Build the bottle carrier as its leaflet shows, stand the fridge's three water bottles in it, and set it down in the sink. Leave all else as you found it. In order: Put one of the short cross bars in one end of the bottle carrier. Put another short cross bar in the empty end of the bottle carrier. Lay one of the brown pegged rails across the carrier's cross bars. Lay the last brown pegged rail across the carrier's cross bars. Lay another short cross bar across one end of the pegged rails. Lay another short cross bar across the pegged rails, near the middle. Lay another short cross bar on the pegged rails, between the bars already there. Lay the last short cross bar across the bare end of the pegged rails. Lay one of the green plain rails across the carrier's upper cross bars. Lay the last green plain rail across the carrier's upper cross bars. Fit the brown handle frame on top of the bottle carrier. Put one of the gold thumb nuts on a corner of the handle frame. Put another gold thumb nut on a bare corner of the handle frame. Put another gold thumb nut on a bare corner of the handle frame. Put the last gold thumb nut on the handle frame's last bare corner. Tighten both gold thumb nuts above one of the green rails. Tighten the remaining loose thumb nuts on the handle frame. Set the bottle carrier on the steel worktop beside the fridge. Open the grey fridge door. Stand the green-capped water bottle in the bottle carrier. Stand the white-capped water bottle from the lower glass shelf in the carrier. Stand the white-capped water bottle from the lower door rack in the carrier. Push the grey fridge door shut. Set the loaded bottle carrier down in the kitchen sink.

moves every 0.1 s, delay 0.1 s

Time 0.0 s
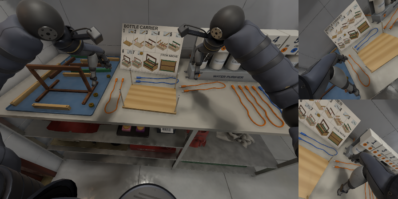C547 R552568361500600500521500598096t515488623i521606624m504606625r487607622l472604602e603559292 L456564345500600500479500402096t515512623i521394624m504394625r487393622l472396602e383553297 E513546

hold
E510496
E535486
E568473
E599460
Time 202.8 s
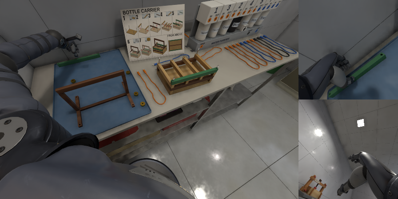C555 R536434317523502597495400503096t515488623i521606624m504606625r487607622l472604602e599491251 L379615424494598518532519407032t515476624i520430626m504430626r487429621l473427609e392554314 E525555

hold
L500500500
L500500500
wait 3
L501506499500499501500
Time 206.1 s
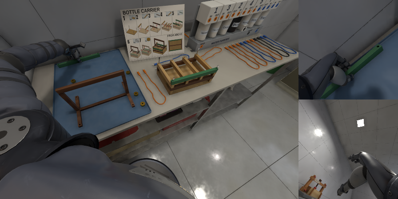C555 R536434317523502597495400503096t515488623i521606624m504606625r487607622l472604602e599491251 L379625423493598518533519408013t516470625i521442626m504443625r488446622l473447609e394556316 E525555

L502481499
L510466494
L520457489
L535464481499500500500
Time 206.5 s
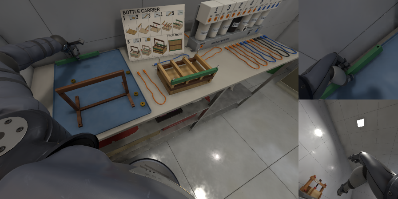C555 R536434317523502597495400503096t515488623i521606624m504606625r487607622l472604602e599491250 L381618422493598518533519408013t516470625i521442626m504443625r488446622l473447609e391554313 E525555

L548477474
L554486471499501500500
L555489471
L555491470499501499500t499493498m500500501
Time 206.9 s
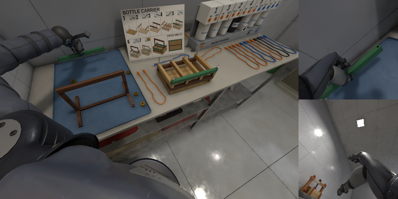C555 R536434317523502597495400503096t515488623i521606624m504606625r487607622l472604602e599491251 L398607413493598517533519407013t516470625i521442626m504443625r488446622l473447609e385551305 E525555

L555491470498501499500
L555491470
L556491470m500502499
Re500500500 L556491471e509495513
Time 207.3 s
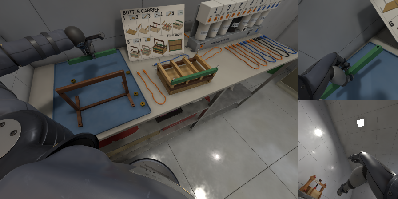C555 R536434317523502597495400503096t515488623i521606624m504606625r487607622l472604602e599491251 L421602400494598517532518407013t516470625i521442626m504443626r488446622l473447609e384551304 E525555

L557492472498501499500e513493518
L558490476
L560491480498501500500
L561490486498501500500
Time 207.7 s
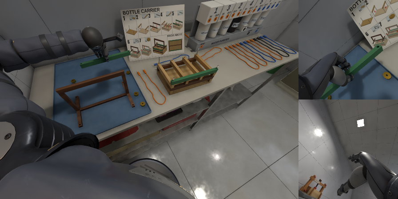C555 R536434317523502597495400503096t515488623i521606624m504606625r487607622l472604602e599491251 L445598389495599516531517407013t516470625i521442626m504444625r488446622l473447609e389549311 E525555

L562490491498501500500e539490536
L562489497
L561489503499501500500
L561489508499501499500
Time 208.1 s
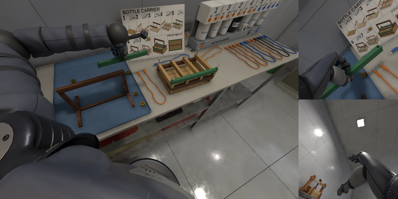C555 R536434317523502597495400503096t515488623i521606624m504606625r487607622l472604602e599491251 L471593385495599514530515406013t516470625i521442626m504444625r488446622l473447609e405545326 E525555

L560489513499501499500
L560490516e556490521
L560490517499501500500
L560488517
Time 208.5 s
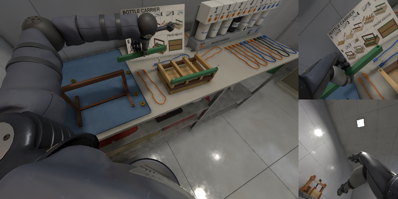C555 R536434317523502597495400503096t515488623i521606624m504606625r487607622l472604602e599491251 L497589390495599513529513405013t516470625i521442626m504444625r488446622l473447609e428542338 E525555

L559489517500501499500
L558489517500501499500
L558490517
L558491517500501500500e567497492
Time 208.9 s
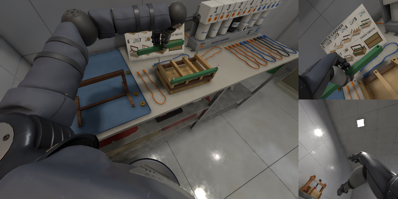C555 R536434317523502597495400503096t515488623i521606624m504606625r487607622l472604602e599491251 L522585397496599511528512405013t516470625i521442626m504444625r488446622l473447609e454540341 E525555

L555496516e566499486
L541508512501501499500e552506488
L525520508e532512491
L510522506
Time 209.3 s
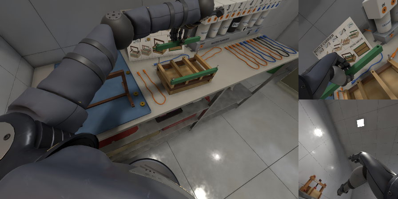C555 R536434317523502597496400503096t515488623i521606624m504606625r487607622l472604602e598491251 L544584403496599510528511405013t516470625i521442626m504444625r488446622l473447609e480541337 E525555

L502518503
L499510501500500500500
L500503500t498493499m501500500r500502499
L501500499
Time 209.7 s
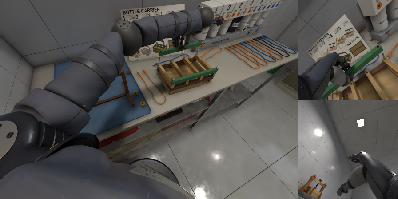C555 R536434317523502597495400503096t515488623i521606624m504606625r487607622l472604602e599491251 L547592405497599511527511405013t516470625i521442626m504444625r488446622l473447609e485545335 E525555

hold
hold
hold
hold
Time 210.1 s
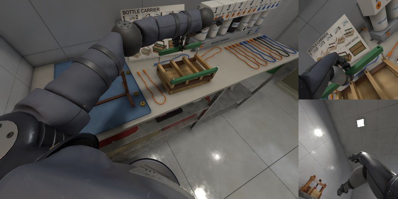C555 R536434317523502597495400503096t515488623i521606624m504606625r487607622l472604602e599491251 L547592405496599511527511404013t515471625i521442626m505443625r487446622l473447609e485545335 E525555

hold
L500500500500502499500
L499501500500504497500
L498502500500504497500
L498503499500503497500
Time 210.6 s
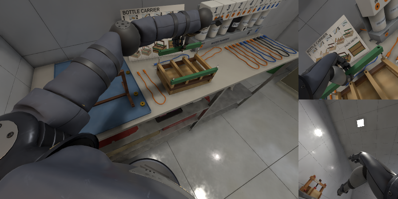C555 R536434317523502597495400503096t515488623i521606624m504606625r487607622l472604602e599491251 L547592405499599511525511404013t515471625i521442626m505443625r487446622l473447609e482545336 E525555

L500503499500502498500
L500504500
L501504500
L500505500
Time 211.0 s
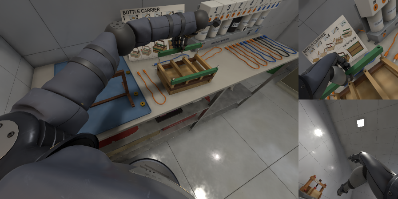C555 R536434317523502597495400503096t515488623i521606624m504606625r487607622l472604602e599491251 L547594405502599511522510403013t515471625i521442626m505443625r487446622l473447609e480546338 E525555

L500505500t500492498m499500500
L500505499
Lm500502499
hold
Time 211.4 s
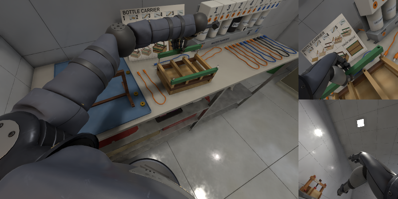C555 R536434317523502597495400503096t515488623i521606624m504606625r487607622l472604602e599491251 L547596405502599511522510403013t515470625i521442626m504443625r487446622l473447609e480548338 E525555

hold
L500507500
L500514500
L500519500
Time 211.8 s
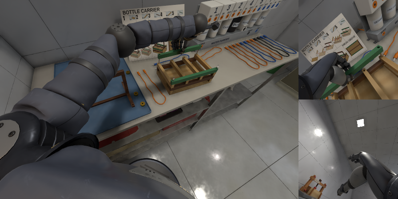C555 R536434317523502597495400503096t515488623i521606624m504606625r487607622l472604602e599491251 L547597405502599511522510403012t515470625i521442626m504444625r487446622l473447609e480548338 E525555

L500518500
L499515500
L500509500
hold
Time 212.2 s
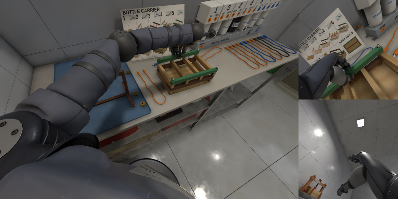C555 R536434317523502597495400503096t515488623i521606624m504606625r487607622l472604602e599491251 L547605405502599511522510403012t515470625i521442626m504444625r487446622l473447609e480552337 E525555

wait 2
L499500500t500496499i500502500m500501500r500501500
Lt500499500i500500501m500500501r500500501
Lt500501500i500499500m500498500r500498500l500498500
Lt500503499i500497499m500497499r500497500l500497500
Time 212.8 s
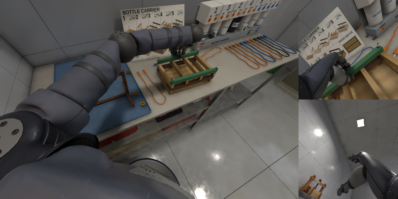C555 R536434317523502597495400503096t515488623i521606624m504606625r487607622l472604602e599491251 L547606405502599511522510403014t516471625i521441627m504443626r487446623l473447609e480553338 E525555

Lt500504499i500496499m500496499r500496499l500495500
Lt500506500i500491500m500491500r501493499l500492500
Lt500505500i500490500m500489501r500489499l500488500
Lt500502500r500491500l500491500
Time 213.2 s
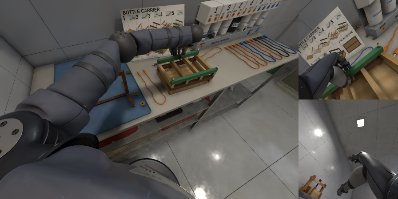C555 R536434317523502597495400503096t515488623i521606624m504606625r487607622l472604602e599491251 L547606405502599511522510403026t516477625i521435626m504436625r488440621l473439609e480553338 E525555

Lm500496500r500492500l500491500
Lr500495500l500494500
hold
hold
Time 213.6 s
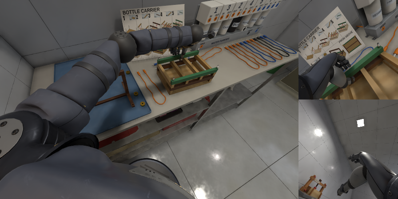C555 R536434317523502597495400503096t515488623i521606624m504606625r487607622l472604602e599491251 L547606405502599511522510403033t516478625i521429626m504430625r488430621l473428609e480553338 E525555

Lt499499500
hold
L500496499
L499488499
Re500500500 L490481496e485486505
L474476490
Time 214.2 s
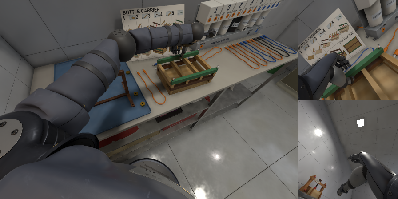C555 R536434317523502597495400503096t515488623i521606624m504606625r487607622l472604602e599491251 L547603404502599511522510403032t515477625i521429626m504430625r488429621l473427609e479552338 E525555

L458477484
L449482481
L445487479
L445488478e439490499
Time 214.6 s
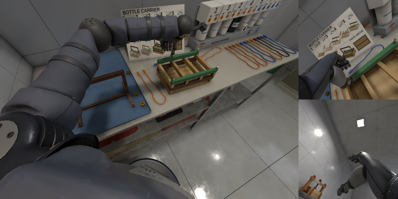C555 R536434317522502597495400503096t515488623i521606624m504606625r487607622l472604602e599491251 L529594398502599512522511403032t515477625i521429626m504430625r488429621l473427609e460546342 E525555

L447488478
L449489479
L457491483
L469493489
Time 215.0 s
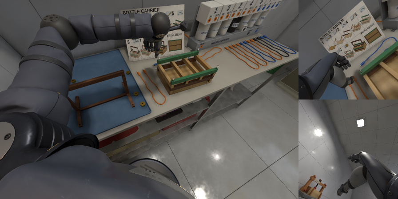C555 R536435317522502597495400503096t515488623i521606624m504606625r487607622l472604602e599491251 L507590389502599511522511403032t515477625i521429626m504430625r488429621l473427609e435543340 E525555

L483496494
L494499497
hold
hold
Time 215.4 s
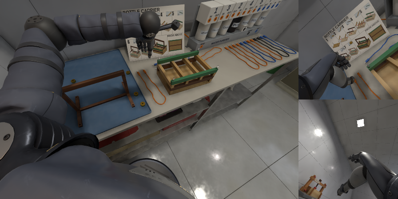C555 R536435317523502597495400503096t515488623i521606624m504606625r487607622l472604602e599491251 L501588386502599511522510403032t515477625i521429626m504430625r488429621l473427609e426543337 E525555

hold
B500500497
B500500489
B500500476
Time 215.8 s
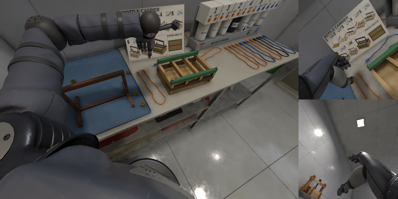C555 R536435317523502597495400503096t515488623i521606624m504606625r487607622l472604602e599491251 L501588386502599511522510403032t515477625i521429626m504430625r488429621l473427609e426543337 E525555

R502500499 L502500500 B500500463
B500500452
L502500499 B500500442
L501500499 B500500434
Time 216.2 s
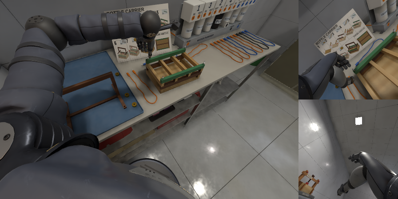C555 R536435317523502597495400503096t515488623i521606624m504606625r487607622l472604602e598491253 L501588386502599511522510403032t515477625i521429626m504430625r488429621l473427609e424543336 E525555

R501500499 L501499499 B500500428
B500500424
L501499500 B500500421
L501500500500501500500 B500500421
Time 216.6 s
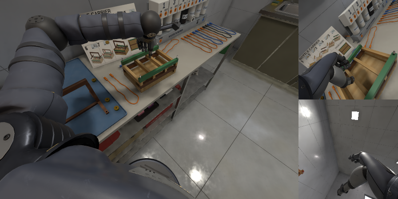C555 R536435317523502597495400503096t515488623i521606624m504606625r487607622l472604602e598491254 L501588386502599511522510403032t515477625i521429626m504430625r488429621l473427609e424543335 E525555

R500499499 B500500423
B500500427
B500500433
B500500442
